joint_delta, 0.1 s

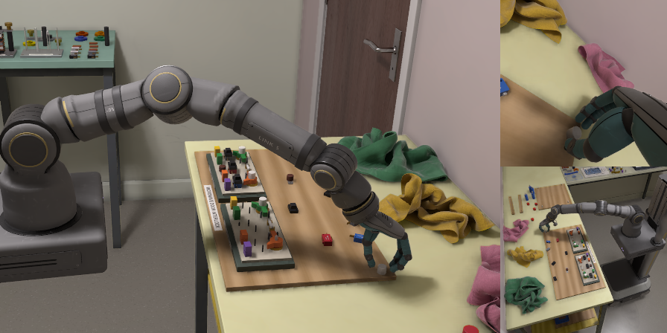R joints 5 65 -40 55 58 37 -32, 658 -236 30, 0 0 -100, 95 -32 0, 25, tips 13 21 104, 18 58 106, 4 58 105. Torso joints 508. Base. Camera 169 -1134 676, 23 88 -43, 97 -23 4

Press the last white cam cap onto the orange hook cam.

R498506495502513497492501t500500500i500501500m500501500 B500500500
